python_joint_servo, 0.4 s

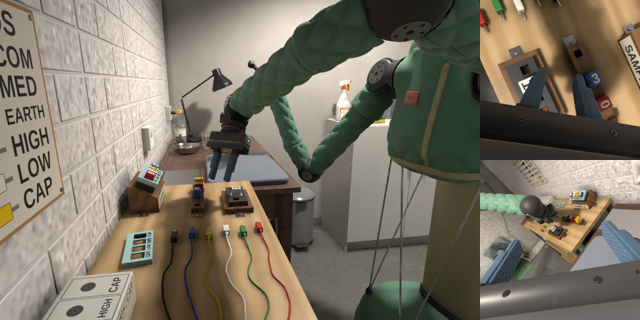R joints 19 29 34 132 -90 92 6, 583 -422 301, 64 73 -23, 63 -68 -38, 110. L joints 104 18 -114 101 -108 90 130, 805 7 80, 39 41 -82, 72 -69 0, 37. Torso joints 572. Base. Camera 947 764 320, -25 -94 -25, -97 26 -2
right.servo_j([0.329, 0.508, 0.594, 2.298, -1.564, 1.602, 0.108])
right.gripper.move(0.110)
left.servo_j([1.819, 0.306, -1.995, 1.755, -1.878, 1.565, 2.273])
left.gripper.move(0.037)
torso.move(0.572)
base.move(0.000, 0.000, 0.000)

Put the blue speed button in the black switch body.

right.servo_j([0.329, 0.508, 0.595, 2.297, -1.564, 1.602, 0.108])
left.servo_j([1.828, 0.365, -2.016, 1.794, -2.041, 1.279, 1.837])
